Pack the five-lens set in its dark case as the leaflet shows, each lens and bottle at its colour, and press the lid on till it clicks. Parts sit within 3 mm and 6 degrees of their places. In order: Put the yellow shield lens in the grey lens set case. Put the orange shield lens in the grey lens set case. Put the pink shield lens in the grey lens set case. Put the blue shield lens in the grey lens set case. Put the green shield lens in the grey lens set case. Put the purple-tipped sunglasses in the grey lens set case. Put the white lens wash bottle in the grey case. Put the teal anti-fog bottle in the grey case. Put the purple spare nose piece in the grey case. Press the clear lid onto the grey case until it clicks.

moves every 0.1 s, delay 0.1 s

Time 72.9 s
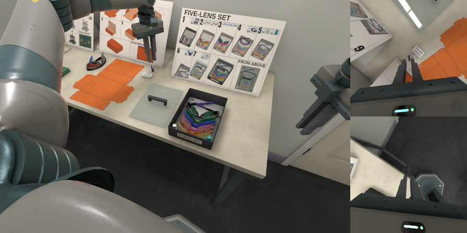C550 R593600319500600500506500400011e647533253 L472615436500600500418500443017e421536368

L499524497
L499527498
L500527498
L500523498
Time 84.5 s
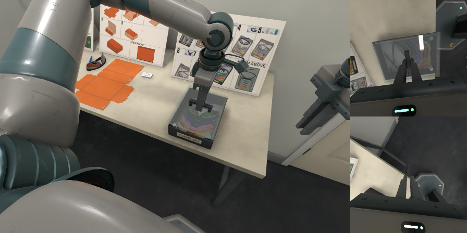C550 R593600319500600500506500400011e646533254 L523613354495600499460497409014e446521369

L504501501
L503501501501500498500
L502502500501500497500
L501504499501500496500
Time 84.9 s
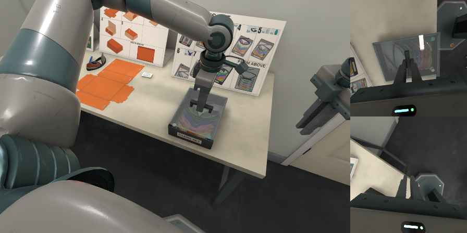C550 R593600319500600500506500400011e646533254 L524615354496600499460497409014e447522370

L500504499501500496500
L500503499
hold
hold
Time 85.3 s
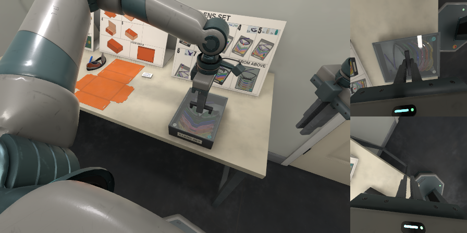C550 R593600319500600500506500400011e647533254 L524616354500600500460500409014e445524370

hold
L500504499
L499508499
L499511499
L499513499
L499513499
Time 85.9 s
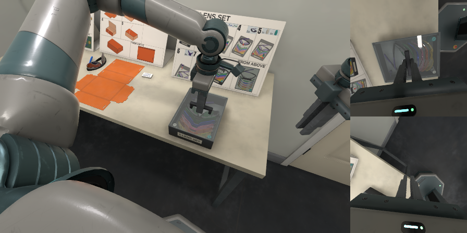C550 R593600320500600500506500400011e647533254 L524617355500600500460500409014e445524370

hold
L499506499
L499500499
L499496499
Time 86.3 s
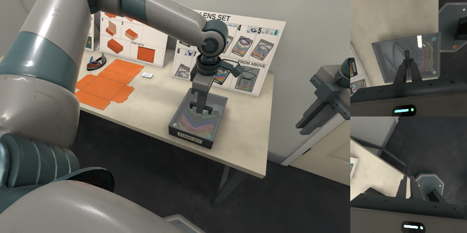C550 R593600320500600500506500400011e647533254 L524617355500600500460500408014e445525371

L499492499e500495499
Le501494499
L500492498
hold
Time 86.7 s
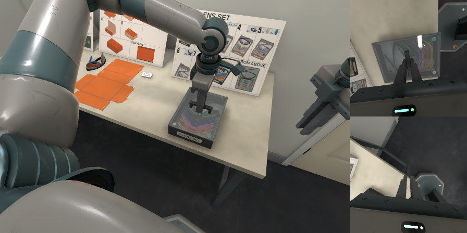C550 R593600319500600500506500400011e646533253 L524616354500600500460500409014e444524369

hold
hold
L500500499
L499502499
hold
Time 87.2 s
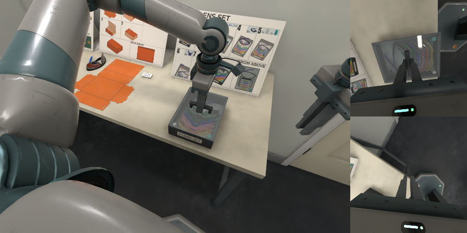C550 R593600319500600500506500400011e646533253 L524616354500600500460500409014e444523369

L499500499500500500520
hold
hold
hold
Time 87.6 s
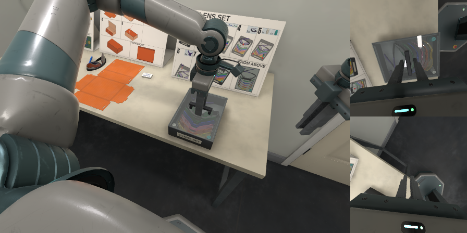C550 R593600319500600500506500400011e646533254 L524616354500600500460500409034e444524370

L500498499
L500486499
L499471500
L495454502
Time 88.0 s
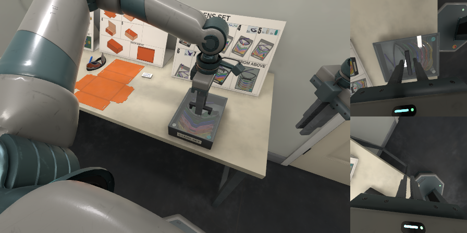C550 R593600319500600500506500400011e646533254 L524614354500600500460500409034e444523370

L490443505e482472489
L481439510
L475441514
L474452515
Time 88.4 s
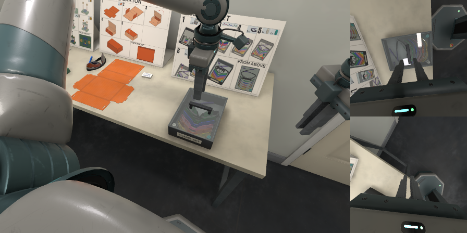C550 R593600319500600500506500400011e646533254 L520596357500600500459500409034e438515366

L479464512
L487479507
hold
L498496500
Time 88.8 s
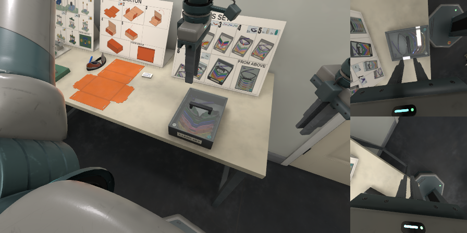C550 R593600319500600500506500400011e647533254 L514584361500600500460500409034e429511363

hold
hold
hold
hold
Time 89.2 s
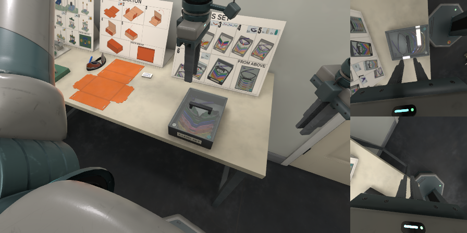C550 R593600319500600500506500400011e647533254 L513584361500600500460500409034e429511363

hold
hold
hold
hold
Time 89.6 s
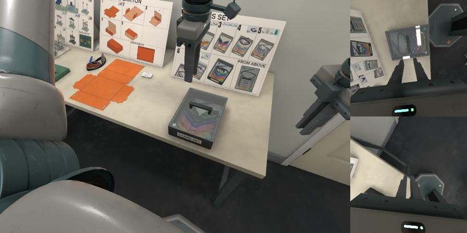C550 R593600319500600500506500400011e646533254 L513584361500600500460500409034e429511363

hold
hold
hold
hold
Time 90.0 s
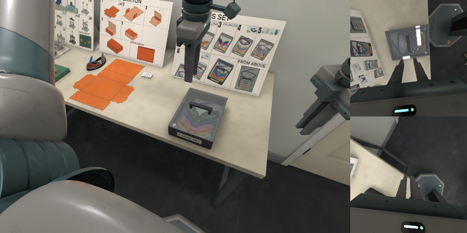C550 R593600319500600500506500400011e646533254 L513584361500600500460500409034e429511363

done
